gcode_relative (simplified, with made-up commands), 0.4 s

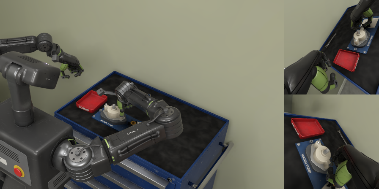R 511 -49 1020, -1 -1 -100, 86 51 -1, 8, tips 17 31 106, 18 63 108, 7 44 73, -10 41 65, -21 39 58. L 494 228 1103, -1 -1 -100, -84 54 0, 11, tips 18 -29 106, 18 -65 108, 7 -44 74, -10 -40 66, -21 -39 59. Base. Camera -595 -804 2111, 69 41 -59, 55 -84 6

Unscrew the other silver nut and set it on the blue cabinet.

T1 G91 G1 X-0.3 Y-1.1 Z0.8 A-0.1 B-0.4 C-44.0 S7.8
T1 M100 (middle) 0.0 -0.4 1.4
T1 M100 (ring) 0.0 0.0 1.6
T2 G91 G1 X0.0 Y0.0 Z0.0 A0.0 B0.0 C0.0 S10.9
